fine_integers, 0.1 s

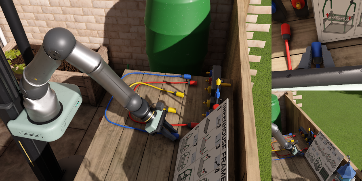R 641 -14 884, 75 -6 -66, -8 -100 0, 22. Base. Camera 735 -715 1754, -24 71 -66, 96 26 -8
64100,-1356,88393,28314,-1113,12860,2174,0,0,0

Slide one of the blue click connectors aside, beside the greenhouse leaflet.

64377,-4224,88094,28163,-1599,12792,48,-2,-23,0
